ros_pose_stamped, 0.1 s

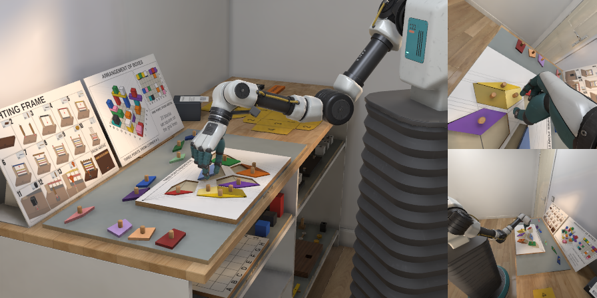R 598 -124 938, 0 0 -100, 76 65 0, 17, tips 15 25 124, 15 70 126, 6 43 74, -10 40 66, -22 38 59. Base. Camera 1011 1347 1567, -27 -90 -34, -96 29 0
pose: {position: {x: 0.5981, y: -0.1238, z: 0.9377}, orientation: {x: 0.421, y: 0.907, z: -0.001, w: 0.000}}
gripper: {position: 0.0169}
thumb: {thumb_x: 0.0153, thumb_y: 0.0245, thumb_z: 0.1241}
index: {index_x: 0.0153, index_y: 0.0697, index_z: 0.1255}
middle: {middle_x: 0.0062, middle_y: 0.0432, middle_z: 0.0735}
ring: {ring_x: -0.0098, ring_y: 0.0400, ring_z: 0.0658}
little: {little_x: -0.0216, little_y: 0.0384, little_z: 0.0592}
base: {forward: 0.0000, left: 0.0000, turn_left: 0.000}

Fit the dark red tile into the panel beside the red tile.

pose: {position: {x: 0.5971, y: -0.1249, z: 0.9381}, orientation: {x: 0.421, y: 0.907, z: -0.001, w: 0.000}}
thumb: {thumb_x: 0.0154, thumb_y: 0.0240, thumb_z: 0.1243}
index: {index_x: 0.0150, index_y: 0.0696, index_z: 0.1254}
middle: {middle_x: 0.0061, middle_y: 0.0433, middle_z: 0.0738}
ring: {ring_x: -0.0099, ring_y: 0.0400, ring_z: 0.0660}
little: {little_x: -0.0214, little_y: 0.0384, little_z: 0.0593}
base: {forward: 0.0021, left: 0.0020, turn_left: 0.002}
